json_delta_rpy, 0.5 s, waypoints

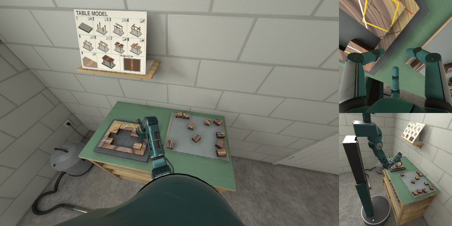R 463 235 109, 18 -8 -98, 19 -97 12, 55, tips 0 -37 152, 31 18 152, -30 18 152. Base. Camera 106 16 831, 64 13 -76, 20 -98 0

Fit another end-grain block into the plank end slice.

{"arm": {"position": {"x": 63.4, "y": -140.7, "z": 2.8}, "rotation": {"roll": -1.2, "pitch": 12.9, "yaw": -36.4}, "grip": 0.42, "thumb": {"thumb_x": 0.0, "thumb_y": -2.5, "thumb_z": 0.3}, "index": {"index_x": 3.2, "index_y": 1.7, "index_z": 0.2}, "middle": {"middle_x": -3.4, "middle_y": 1.7, "middle_z": 0.5}}, "base": {"forward": 0.2, "left": 0.0, "turn_left": 0.0}}
